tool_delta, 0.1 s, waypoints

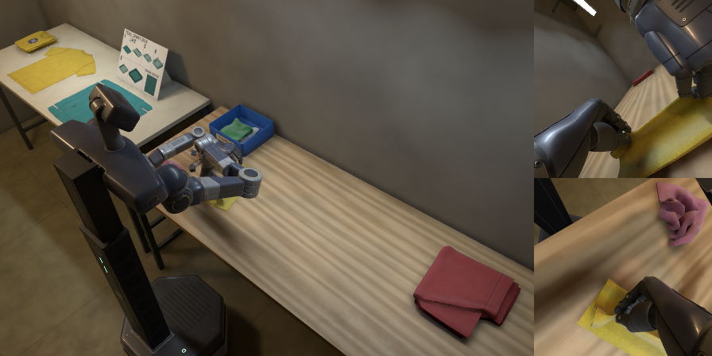R -309 1450 1440, 52 80 -30, -69 60 39, 0, tips 12 39 125, 21 50 125, 3 51 126, -12 47 122, -27 49 110. L -226 1449 1587, 52 80 -30, -70 60 39, 0, tips 14 -40 126, 22 -55 127, 3 -51 126, -13 -47 122, -28 -49 109. Base. Camera 2305, -4 69 72, 100 6 0

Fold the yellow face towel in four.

R500520456493499500500t507536483i498482492m502490495r500500500l499501500 L500522456493500500501t505463483i497523490m501510495r500499500l500500500 B501501500
